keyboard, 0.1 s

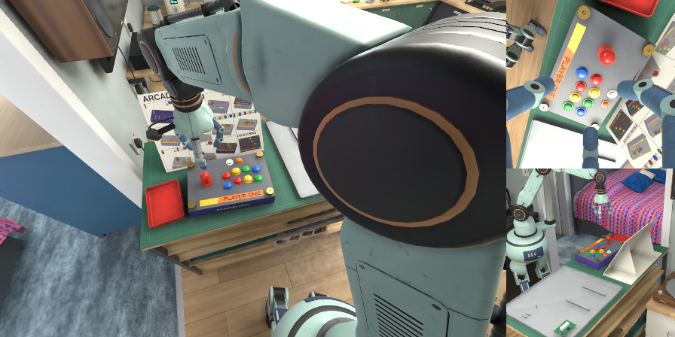R -134 406 335, 0 100 -1, -14 1 99, 68, tips 0 -49 146, 34 19 147, -34 19 147. Base. Camera 673, 0 83 56, 100 0 0

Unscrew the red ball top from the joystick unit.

> a9 f1 w4 e4 x13 thumb 0 4 0 index -2 -2 0 middle 2 -2 0
